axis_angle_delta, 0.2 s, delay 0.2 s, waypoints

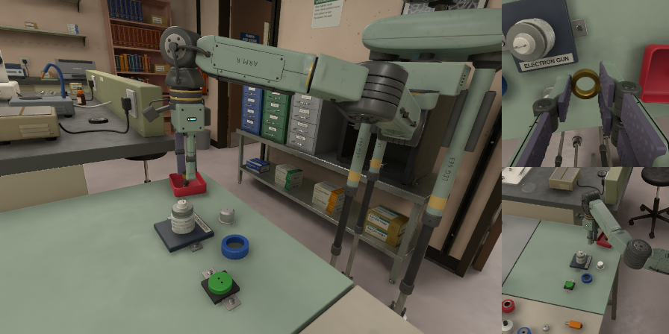R 787 -275 118, 0 0 -100, -34 -94 0, 26. Camera 1072 175 333, -69 -63 -36, -69 72 6

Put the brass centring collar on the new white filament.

position: 5.0 5.2 -1.1; rotation: -0.37 -0.68 -0.64 0.5; gripper: 0.0
